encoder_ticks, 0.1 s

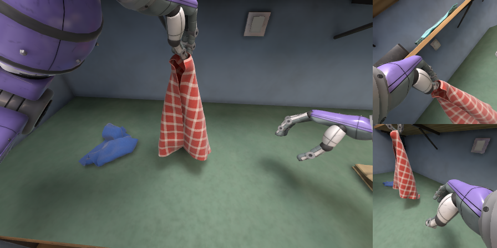R joints 45 59 -2 113 97 -69 5, 463 -222 202, -10 52 -85, 87 46 18, 59, tips 15 10 125, 22 84 125, 4 84 125, -13 84 122. L joints 111 31 -42 123 54 -103 45, 502 63 397, 34 -4 -94, -87 36 -33, 0, tips 16 -45 122, 20 -59 125, 4 -59 125, -13 -54 121. Torso joints 407. Base. Head 8 42. Camera 177 12 494, 74 10 -67, 14 -99 0
2565,2723,2027,3336,3151,1263,2103,59,15,10,125,22,84,125,4,84,125,-13,84,122,3308,2405,1566,3443,2665,873,2559,0,16,-45,122,20,-59,125,4,-59,125,-13,-54,121,407,0,0,2048,2138,2524

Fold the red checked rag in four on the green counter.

2563,2723,2027,3336,3150,1264,2102,60,15,10,124,21,83,125,4,84,126,-13,84,122,3352,2391,1512,3455,2656,836,2654,0,18,-62,114,20,-45,120,5,-53,123,-13,-55,121,408,0,0,2048,2138,2524
